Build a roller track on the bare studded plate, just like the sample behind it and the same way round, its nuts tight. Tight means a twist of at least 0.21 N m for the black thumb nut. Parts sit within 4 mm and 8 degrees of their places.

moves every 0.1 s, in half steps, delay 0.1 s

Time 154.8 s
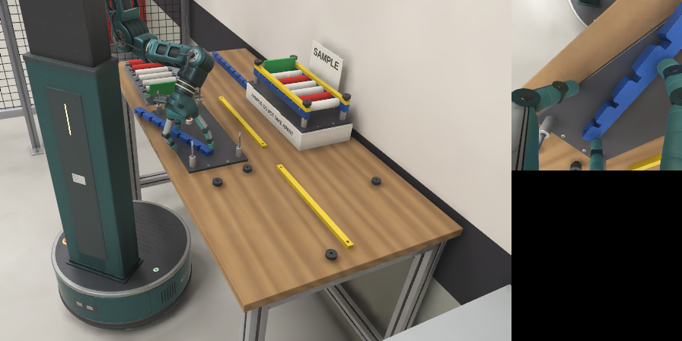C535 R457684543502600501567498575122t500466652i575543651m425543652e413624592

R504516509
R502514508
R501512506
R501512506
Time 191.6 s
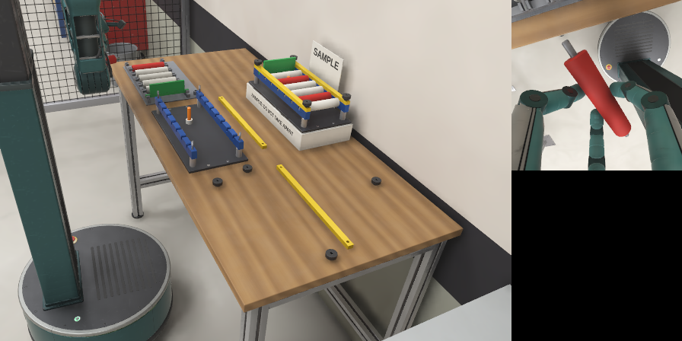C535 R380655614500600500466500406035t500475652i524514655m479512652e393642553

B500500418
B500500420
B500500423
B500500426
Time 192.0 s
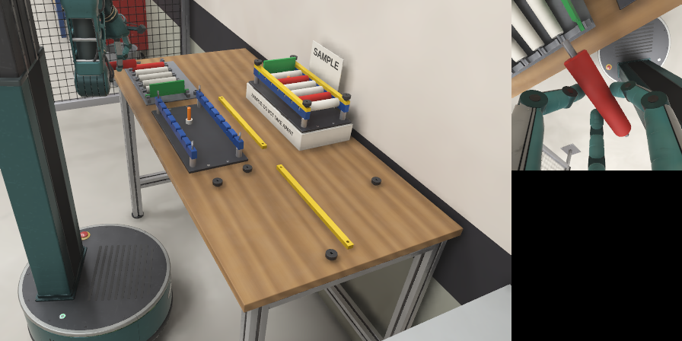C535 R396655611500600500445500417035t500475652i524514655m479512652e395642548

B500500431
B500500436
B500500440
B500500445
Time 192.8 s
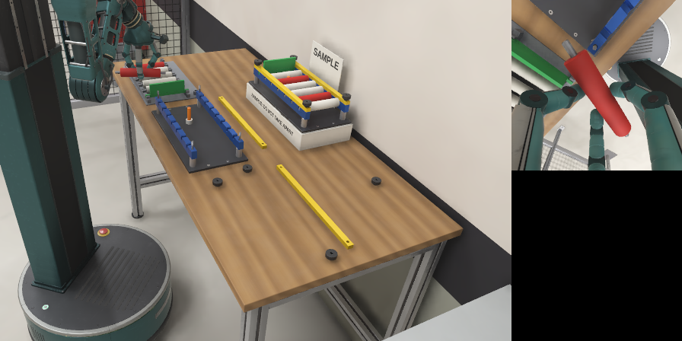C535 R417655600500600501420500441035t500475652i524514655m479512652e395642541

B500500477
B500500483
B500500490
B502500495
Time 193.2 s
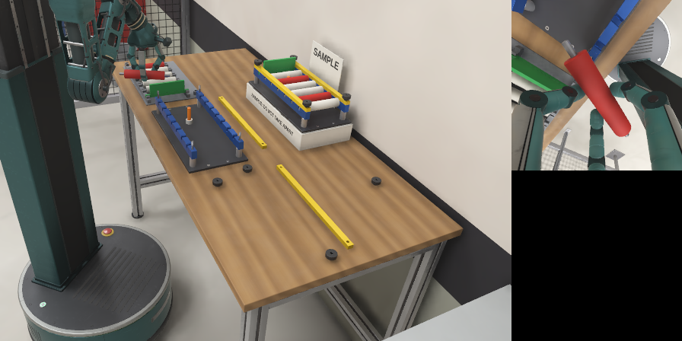C535 R421655597500600501416500446035t500475652i524514655m479512652e395642540

B510500492
B523500483
B538499472
B549499462
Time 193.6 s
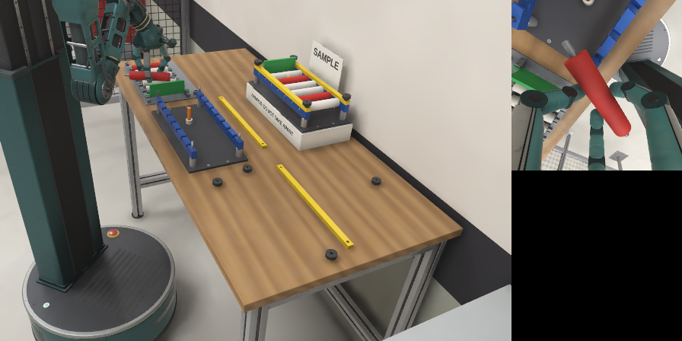C535 R428655593501600500414501449035t500475652i524514655m479512652e399642538

B557498456
B560498453
B559498455
B554498459
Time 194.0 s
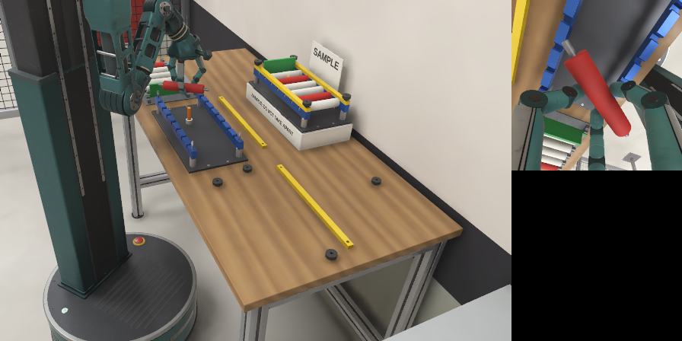C535 R458655576500600500408500461035t500475652i524514655m479512652e419642526

B546498465
B534499475
R497498503 B519500487
R493498506498500498500
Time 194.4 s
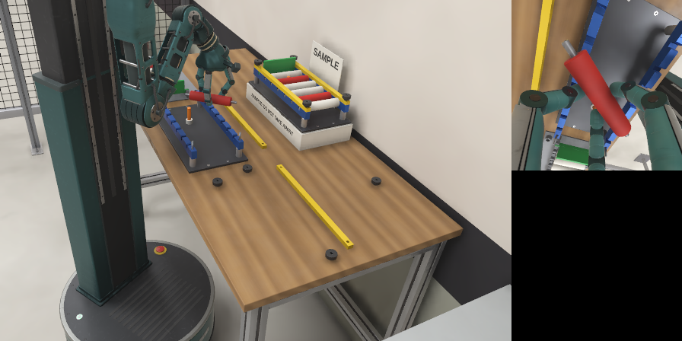C535 R478655561500600501405500469035t500475652i524514655m479512652e436642514

hold
hold
hold
hold
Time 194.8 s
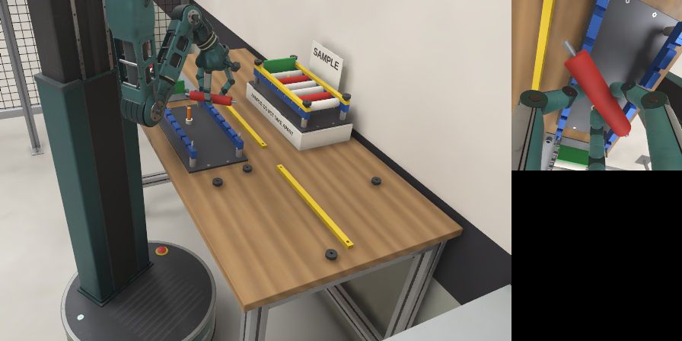C535 R477655562501600500405500470035t500475652i524514655m479512652e437642514

R491510508498486500500
R473520524496472499500
R457530540495458497500
R449536548494448499500
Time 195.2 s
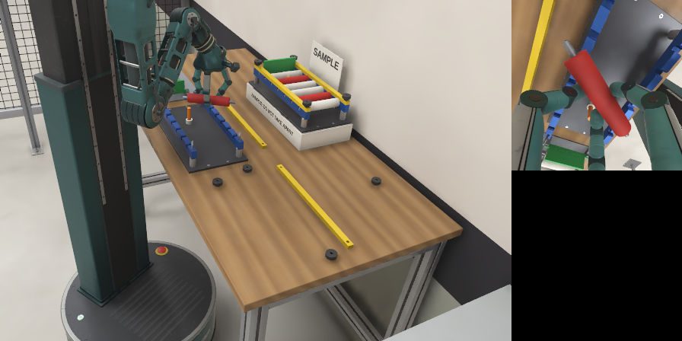C535 R474658565501600498410500457035t500475652i524514655m479512652e437642513

R447540548492444500500
R449540548492444502500
R455534540494454501500
R466524532496466501500
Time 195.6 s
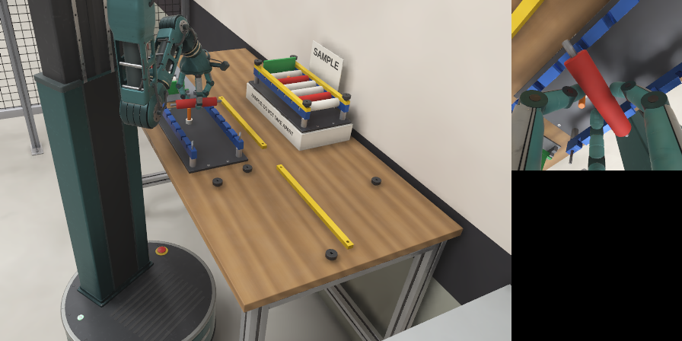C535 R463667575503600492434496425035t500475652i524514655m479512652e436642511

R481512516498480502500
hold
hold
R500498500
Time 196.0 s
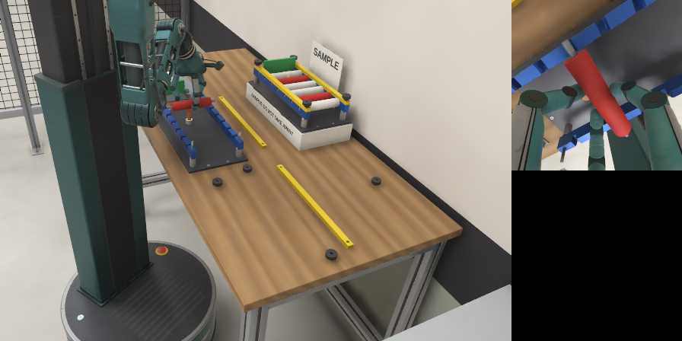C535 R459669578504600491444495417035t500475652i524514655m479512652e436642512

R500502500
R498518502502500498500
R497532503
R496532501
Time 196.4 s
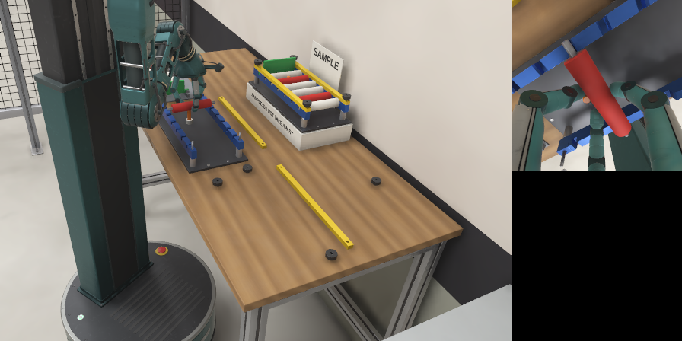C535 R459672579505600492444496418035t500475652i524514655m479512652e436642511

R498524500
R500520500
R500516500
R500508500
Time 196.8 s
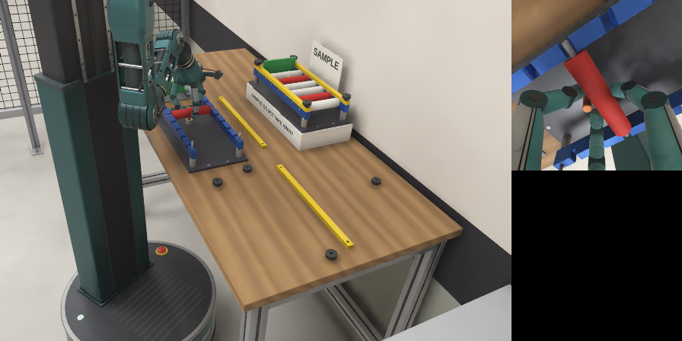C535 R459677579505600492444496417035t500475652i524514655m479512652e435642508

R500502500
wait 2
Rt500499500i494497498m499500500
R500500500t500500501i499500500m500500501
Rt500499500i501500500m499500500
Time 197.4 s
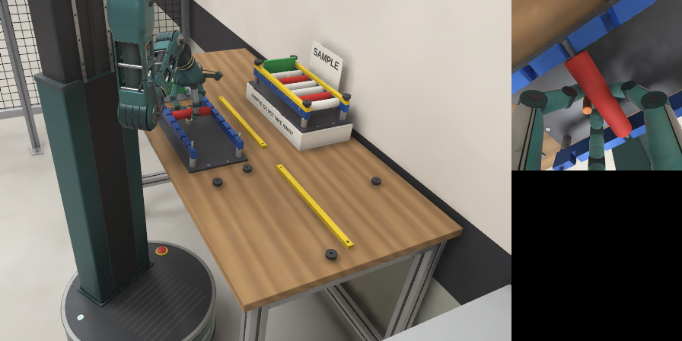C535 R459678579505600492444496418035t500475652i524514655m479512652e435642508

R500498500t500499500i501501500m499501500
Rt500498499i502501499m498501499
R500494500t500497500i502501500m497502500
R500478500t500496500i503502500m496502500
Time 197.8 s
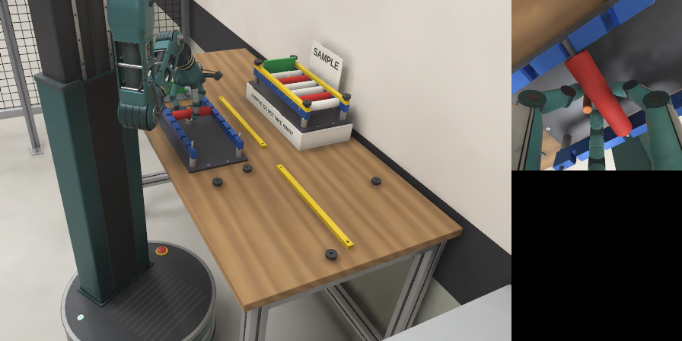C535 R459678579505600492444496417039t500473651i526515655m477513652e435642508

R502458502
R509438512502508500500i502501499
R520430528502520500500t500500501
R538452555504536499500i499500498
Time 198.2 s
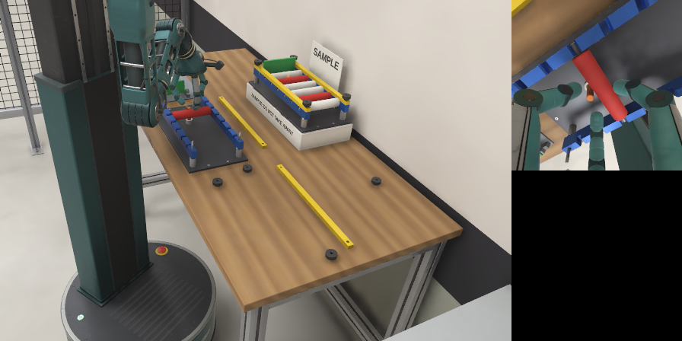C535 R460667581505600493440497420046t500470652i529516655m474515652e436642512

R554484578504550499500
R560508589504558499500t500499500i498499499
R560518589506558499500t500499500
R560524587508558498500
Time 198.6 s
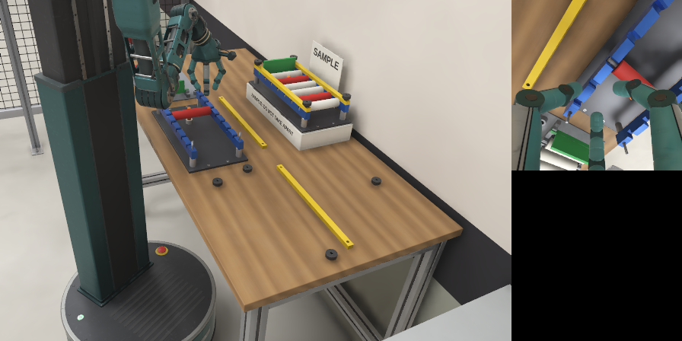C535 R471665597502600495415499447045t500470653i527516653m474515652e441640532

R559526585508558498500
R559524583506556499500
R554524580506552501500
R543520566506542501500
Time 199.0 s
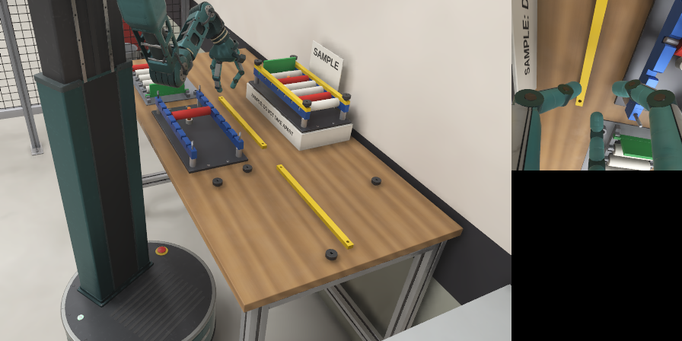C535 R484670615500600498401500487045t500469653i527515653m474515652e447632551

R532514546504530499500
R517508523502516500500
R506502507
hold
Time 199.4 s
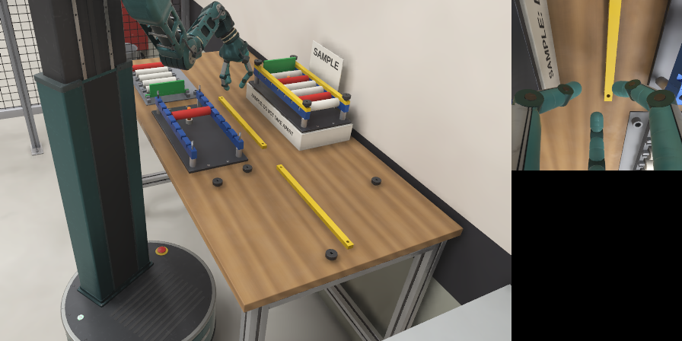C535 R490672624500600500400500506045t500469653i527515653m474515652e452623563

hold
hold
B495500499
B486500499
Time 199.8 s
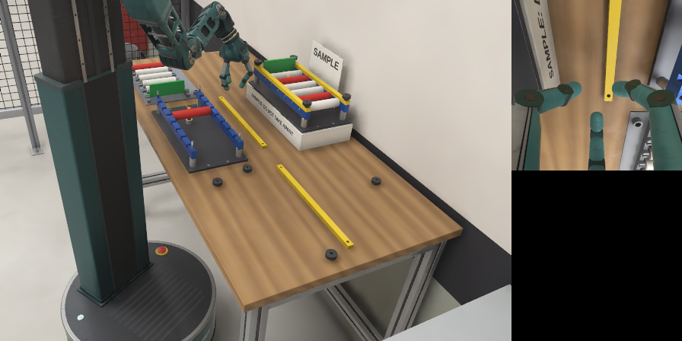C535 R490672624500600500400500506045t500469653i527515653m474515652e452623563

R496500501 B476500500
B467500502
B458500502
B451500501
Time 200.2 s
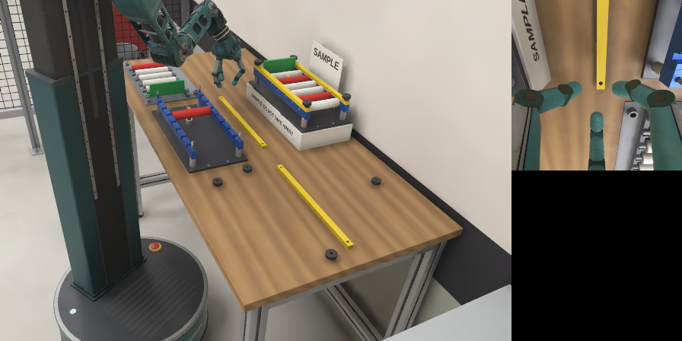C535 R481672630500600500400500506045t500469653i527515653m474515652e445623568

B445500500
B439500500
B435500499
B432500498
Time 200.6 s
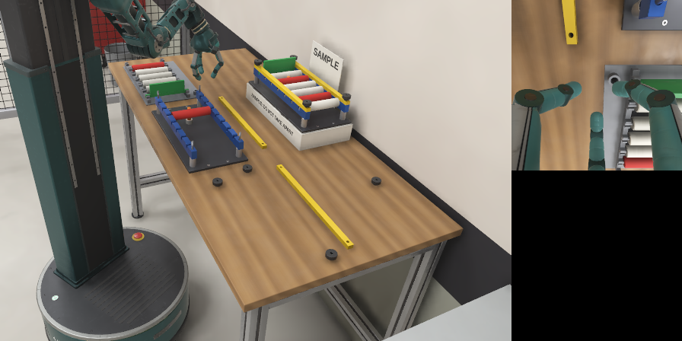C535 R461672643500600500400500506045t500469653i527515653m474515652e425623581

B430500498
B430500498
B433500498
B436500497
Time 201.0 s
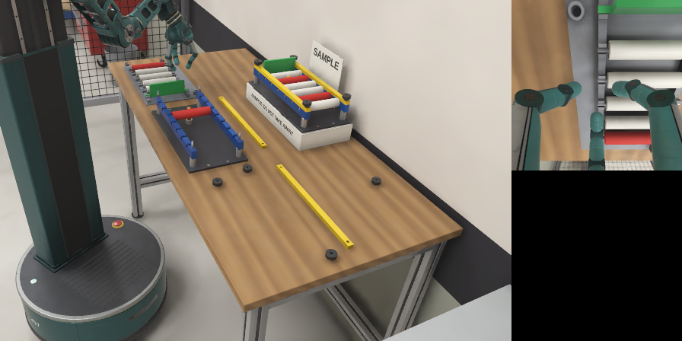C535 R436672660500600500400500507045t500469653i527515653m474515652e401623597

B441500498
B446500498
B453500498
B461500498
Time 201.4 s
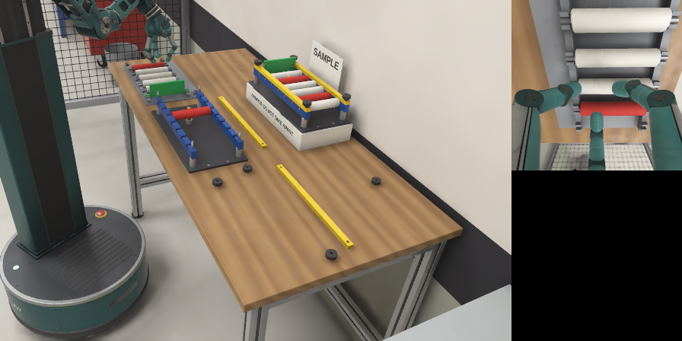C535 R416672674500600500400500508045t500469653i527515653m474515652e380623611

B469500499
B479500500
B489500500
hold
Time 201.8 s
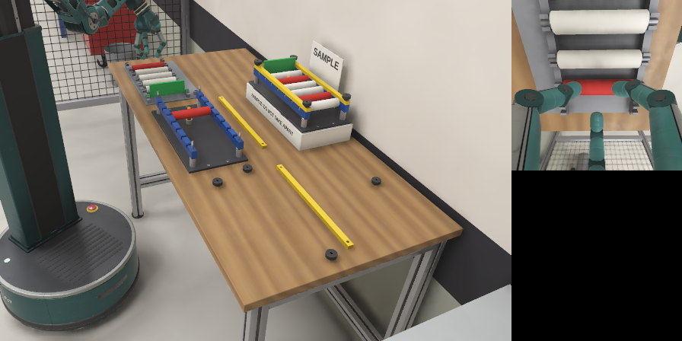C535 R406672680500600500400500508045t500469653i527515653m474515652e368623619

hold
hold
hold
hold
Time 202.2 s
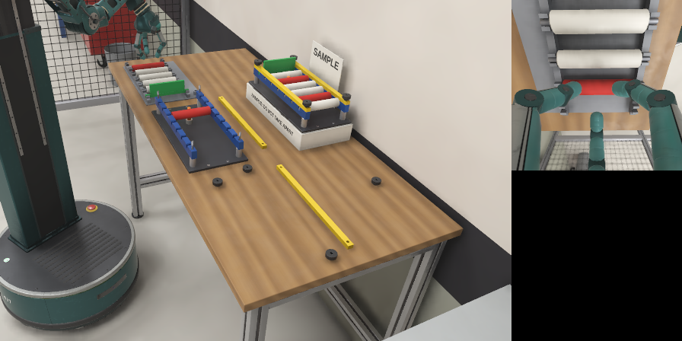C535 R407672680500600500400500508045t500469653i527515653m474515652e368623620

R496514501498500498500 B500500500
R496526501495498497500
R497532503493498497500
R495530503493498497500
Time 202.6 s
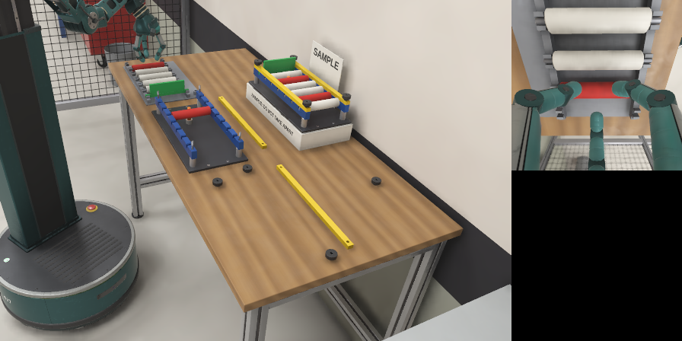C535 R406676680501600498400501507045t500469653i527515653m474515652e367623620

R497518503
hold
R500500498
hold
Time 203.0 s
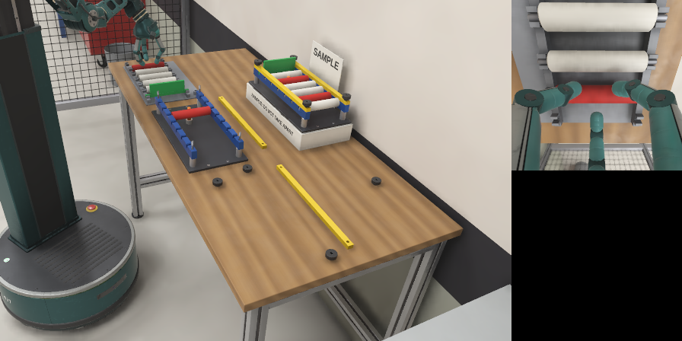C535 R405679681502600495400502506045t500469653i527515653m474515652e367622622

hold
R502508500
R502518498
R502528498500502500500
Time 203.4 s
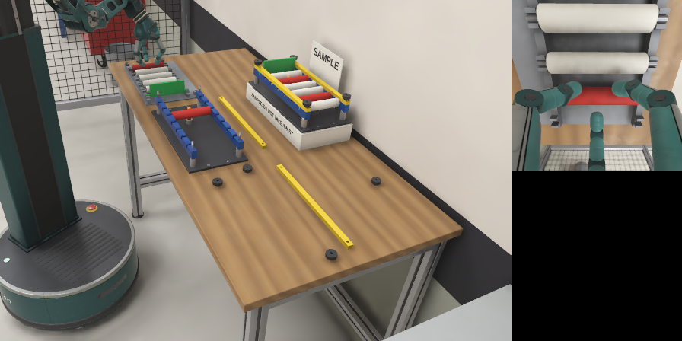C535 R406681680502600495400502506045t500469653i527515653m474515652e367622621

R502536498
R500524500
R500508500
hold
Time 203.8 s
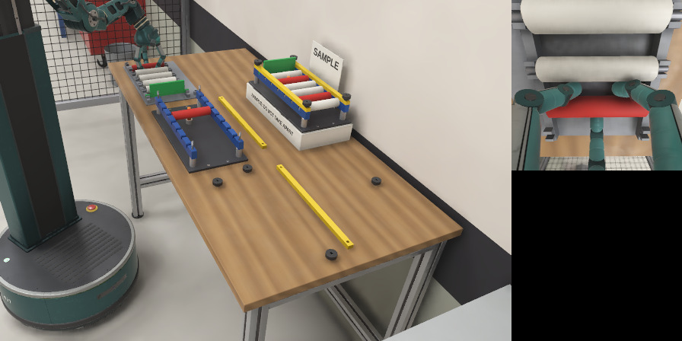C535 R406686680502600495400502507045t500469653i527515653m473515652e367622622

hold
hold
Rt500501500i498499499m501499500
Rt500505500i495497499m508496500
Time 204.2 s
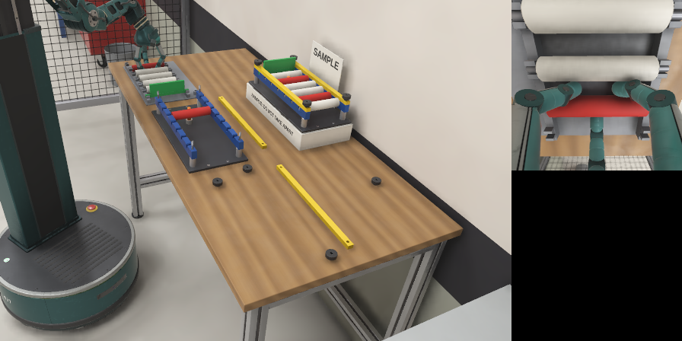C535 R406686680502600495400502507045t500469653i527515653m473515652e367622622

hold
Ri497498500m507496501
Rt500503500i497498500m508495500
Rt500504499i495497500m509495499
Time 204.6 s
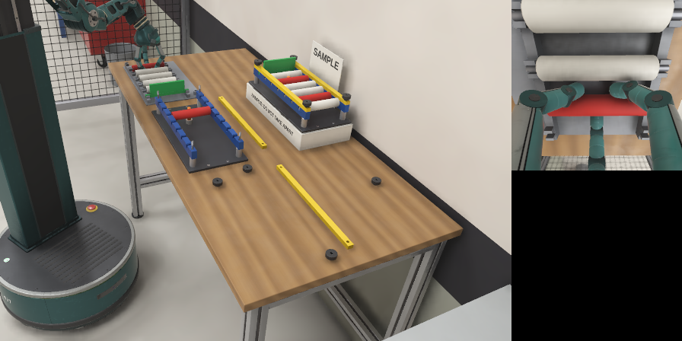C535 R406686680502600495400502507038t500473653i524514653m476514654e367622622

Rt500505499i494496500
Rt500506498i493496499
Rt500506498i492496498m509495497
Rt500506498i493496497
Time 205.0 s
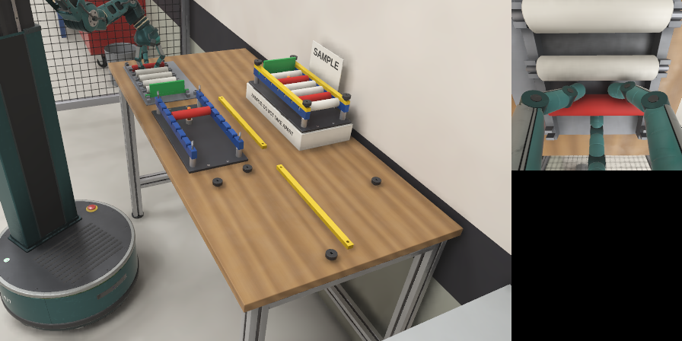C535 R406686680502600495400502507035t500475653i522513654m476514655e367622622

hold
hold
R500476500
R499448496
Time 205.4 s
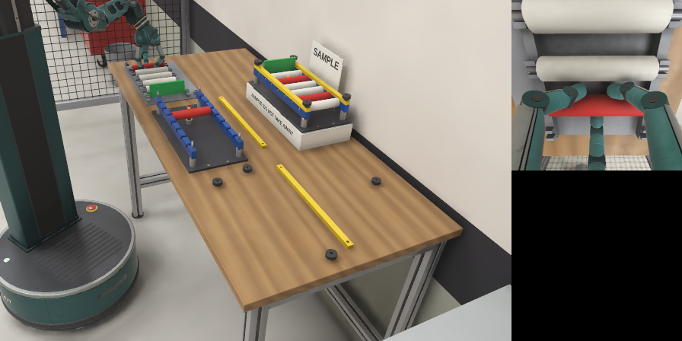C535 R406686680502600495400502507034t500476652i521512653m476514656e367622622

R503422485500502500500
R505414466500504500500
R508428435502510500500
R512452403502514502500
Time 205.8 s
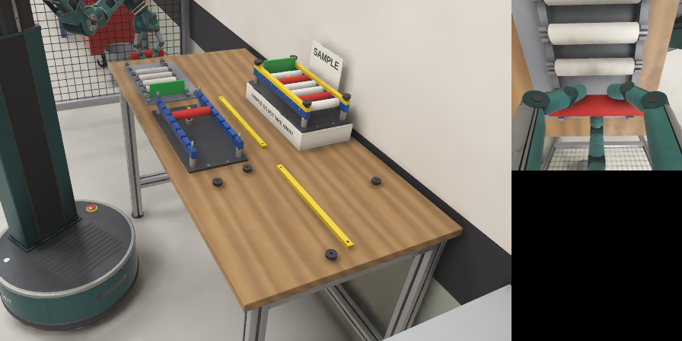C535 R406669675502600496400503509034t500476652i521512653m476514656e367624619

R515474388502514502500
R516484384502514502500
R516490384500516502500
R516490384500516500500
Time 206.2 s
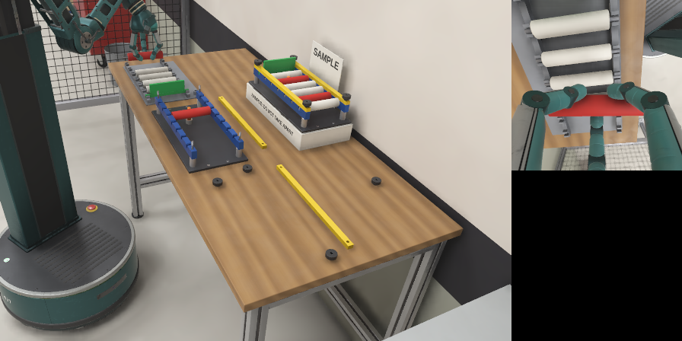C535 R409664652501600499402501520034t500476652i521512653m476514656e366633604

R515492388500516500500
R514492395500514502500
R512492412500512502500
R508494435500508500500
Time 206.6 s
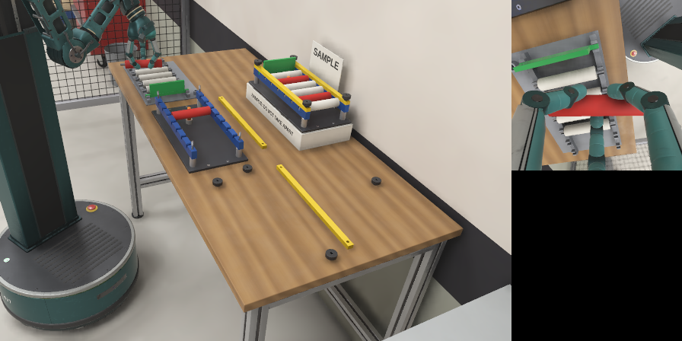C535 R413662628500600500405500531034t500476652i521512653m476514656e364639589

R505498466
hold
hold
hold
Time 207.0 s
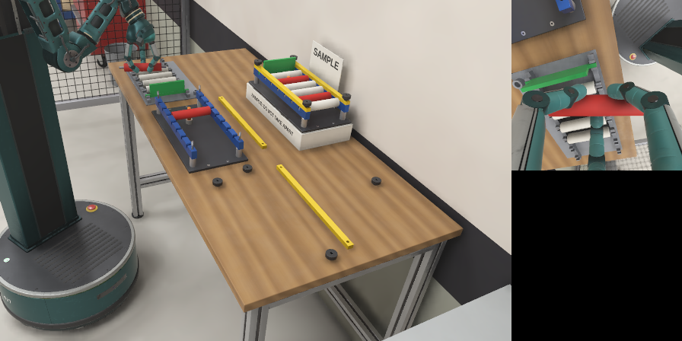C535 R413662622500600500406500533034t500476652i521512653m476514656e363640584

R500498500500502500500
B506500500
B516500501
B527500501
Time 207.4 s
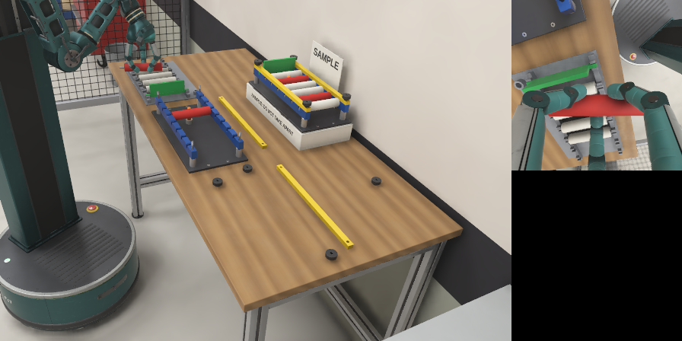C535 R414661622501600500406501534034t500476652i521512653m476514656e363640584

B538500502
B548500502
B555500502
B561500503
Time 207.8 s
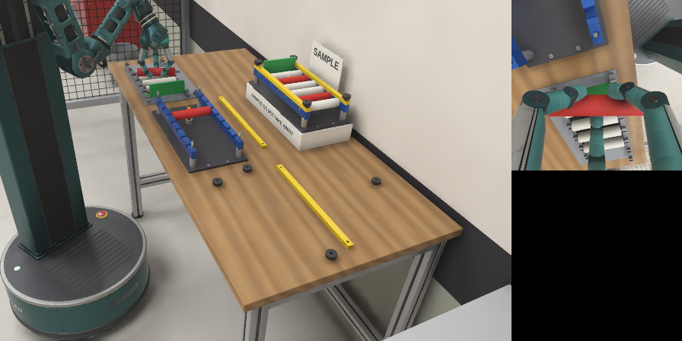C535 R429661612501600500406501533034t500476652i521512653m476514656e376640576

B565500503
B567500504
B566500504
B564500504
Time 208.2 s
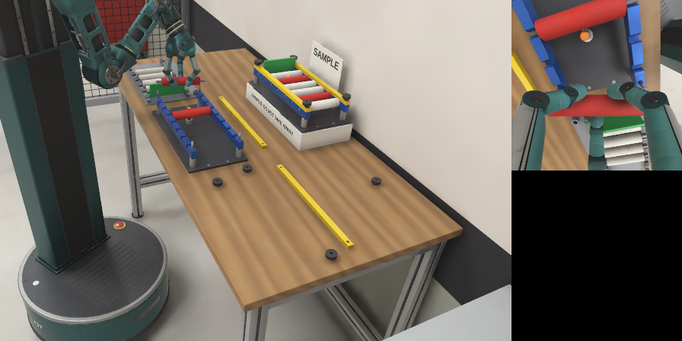C535 R452661597500600500405500532034t500476652i521512653m476514656e399640560

B560500503
B554500503
B545500502
B536500502
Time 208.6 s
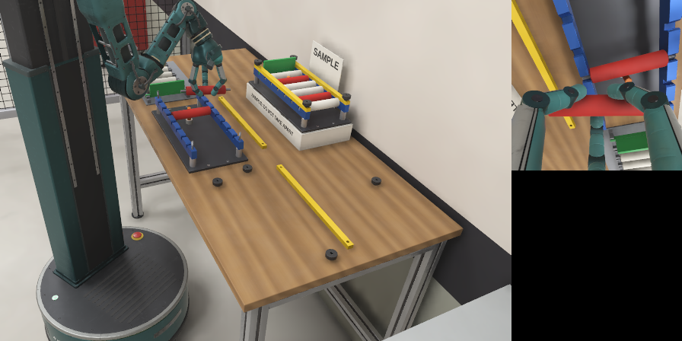C535 R472662584500600500405500532034t500476652i521512653m476514656e420640546

B526500501
B514500501
hold
hold
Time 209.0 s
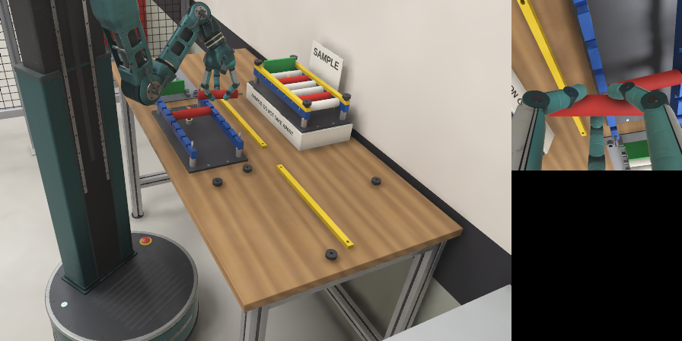C535 R480662579500600500405500531034t500476652i521512653m476514656e430640540

hold
R500500500
hold
hold
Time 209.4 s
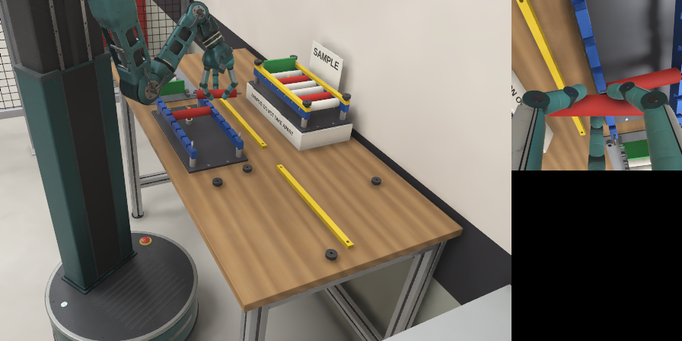C535 R479662579500600500405500531034t500476652i521512653m476514656e430640540

hold
hold
R495504477502496500500
R495510448504490501500
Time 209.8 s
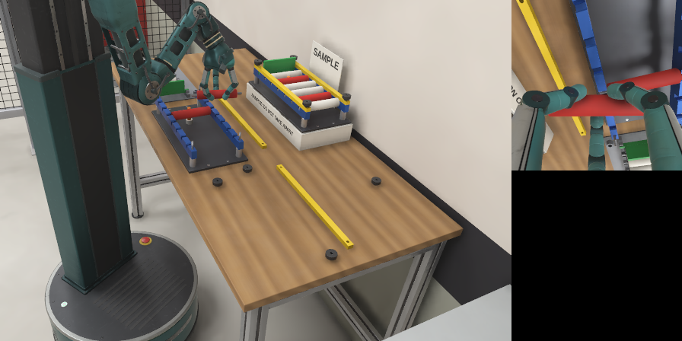C535 R480662579500600500405500531034t500476652i521512653m476514656e430640540

R492516418505484503500
R489520400507480503500
R487522392507478503500
R486520397507480503500
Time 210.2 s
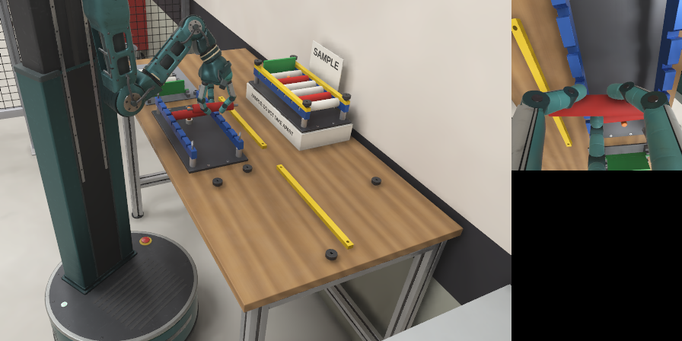C535 R478666561498600504402497519034t500476652i521512653m476514656e421642527

R488516415506484501500
R493512438504488501500
R497506466502492500500
hold
